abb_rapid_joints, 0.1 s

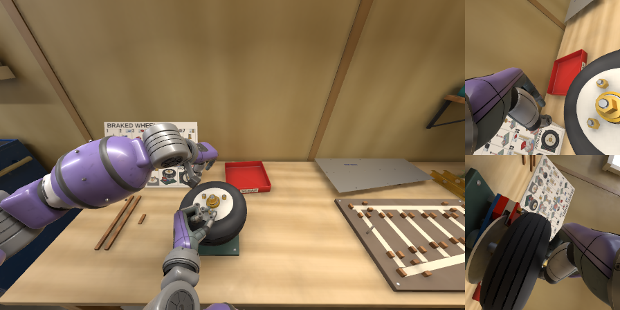R joints 30 -4 -63 116 -63 -75 -27, 427 64 988, 78 -58 -24, 60 79 6, 2, tips 15 34 124, 16 57 126, 7 46 63, -11 43 56. L joints 89 41 -64 116 40 -75 21, 555 95 1029, 33 23 -92, -75 65 -11, 9, tips 15 -30 125, 15 -64 125, 6 -44 74, -10 -40 66. Torso joints 454. Base. Head 0 34. Camera 165 0 1357, 83 0 -56, 0 -100 0
T_ROB_R: MoveAbsJ [30.2,-4.1,-63.3,116.1,-63.0,-74.7,-26.5], vmax, fine, tool0;
T_ROB_R: g_MoveTo 1.8;
T_ROB_R: Set_thumb [15.2,34.4,124.1];
T_ROB_R: Set_index [15.9,56.9,125.5];
T_ROB_R: Set_middle [6.7,45.6,62.8];
T_ROB_R: Set_ring [-10.7,43.0,55.6];
T_ROB_L: MoveAbsJ [89.5,41.1,-64.0,115.5,40.1,-75.4,20.9], vmax, fine, tool0;
T_ROB_L: g_MoveTo 9.1;
T_ROB_L: Set_thumb [14.8,-29.8,124.5];
T_ROB_L: Set_index [15.1,-63.9,125.1];
T_ROB_L: Set_middle [6.1,-43.9,74.4];
T_ROB_L: Set_ring [-9.9,-40.0,66.0];
Set_torso [453.6];
Set_base [0.0,0.0,0.0];
Set_head [0.1,34.4];

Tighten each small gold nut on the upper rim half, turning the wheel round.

T_ROB_R: MoveAbsJ [31.6,-6.3,-64.2,112.7,-65.8,-78.5,-24.1], vmax, fine, tool0;
T_ROB_R: g_MoveTo 0.3;
T_ROB_R: Set_thumb [18.1,53.4,117.2];
T_ROB_R: Set_index [18.9,38.9,118.5];
T_ROB_R: Set_middle [6.6,45.2,63.1];
T_ROB_R: Set_ring [-10.2,42.7,56.0];
T_ROB_L: MoveAbsJ [89.3,41.0,-64.1,115.4,40.0,-75.3,20.9], vmax, fine, tool0;
T_ROB_L: g_MoveTo 8.9;
T_ROB_L: Set_thumb [14.3,-29.1,124.4];
T_ROB_L: Set_index [14.7,-64.3,125.0];
T_ROB_L: Set_middle [5.8,-44.0,74.0];
T_ROB_L: Set_ring [-9.9,-40.0,66.1];
Set_base [0.2,0.0,0.0];
